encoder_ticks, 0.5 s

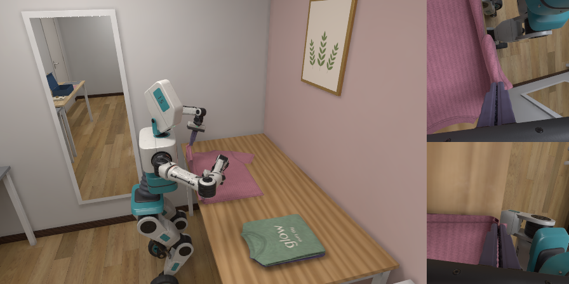R joints 88 54 -93 119 112 -98 156, 271 -216 51, -46 0 -89, -89 0 46, 4. L joints 117 67 -101 120 123 -109 -33, 281 295 167, -34 0 -94, -94 0 34, 1. Torso joints 282. Base. Camera 51 -1546 1050, 19 88 -43, 97 -23 -3
3050,2665,990,3407,3322,935,3826,4,3381,2813,903,3413,3447,808,1671,1,282,0,0,2048

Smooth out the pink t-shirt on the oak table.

3049,2678,992,3439,3324,941,3844,5,3384,2833,909,3443,3456,805,1685,2,282,13,0,2048
